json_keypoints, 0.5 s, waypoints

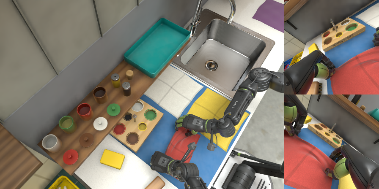R 490 185 21, 22 14 -97, 96 15 24, 37, tips 16 22 124, 21 74 125, 4 74 125, -13 75 122, -28 76 109. L 492 365 26, 2 -10 -100, -99 -16 0, 0, tips 14 -41 124, 19 -52 126, 3 -51 125, -13 -47 121, -28 -49 109. Base. Camera 434 584 1038, 29 -38 -88, -79 -61 0
{"right": {"points": [463.5, 167.8, 137.1, 462.5, 180.3, 14.4, 517.1, 189.1, 28.1], "thumb": [15.7, 22.1, 124.0], "index": [20.9, 73.9, 125.4], "middle": [3.9, 74.1, 125.3], "ring": [-12.7, 74.5, 121.7], "little": [-27.8, 76.4, 109.3]}, "left": {"points": [490.2, 376.8, 145.5, 482.3, 363.7, 26.0, 502.0, 366.9, 26.1], "thumb": [13.7, -40.8, 124.2], "index": [19.1, -52.5, 126.0], "middle": [3.4, -51.3, 125.0], "ring": [-12.8, -47.5, 121.2], "little": [-27.6, -49.1, 109.4]}, "base": [0.0, 0.0, 0.000]}

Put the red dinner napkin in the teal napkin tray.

{"right": {"points": [445.6, 169.4, 134.4, 440.2, 181.0, 10.6, 503.0, 191.2, 26.2], "thumb": [14.7, 13.1, 125.0], "index": [20.9, 74.5, 125.4], "middle": [3.9, 74.3, 125.3], "ring": [-12.7, 74.9, 121.6], "little": [-27.4, 76.7, 109.3]}, "left": {"points": [490.2, 376.7, 145.4, 482.3, 363.6, 25.9, 502.0, 366.8, 26.0], "thumb": [17.0, -61.0, 115.9], "index": [19.3, -38.4, 120.4], "middle": [4.2, -45.8, 122.4], "ring": [-12.8, -47.4, 121.2], "little": [-27.5, -49.1, 109.4]}, "base": [0.0, 0.1, 0.000]}
